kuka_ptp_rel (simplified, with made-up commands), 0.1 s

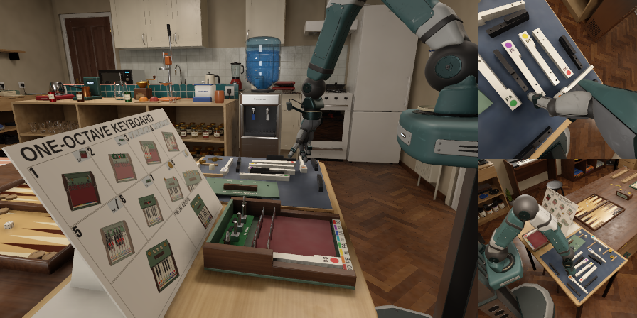R joints 26 33 127 21 41, 397 -124 70, -24 56 -80, 31 -73 -60, 0, tips 75 40 109, 21 49 122, 5 40 64. Torso joints 635. Base. Camera 254 828 341, 37 -89 -28, -92 -38 -1

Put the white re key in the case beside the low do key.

PTP_REL {A1 2.66, A2 1.30, A3 -2.90, A4 1.75, A5 0.06}
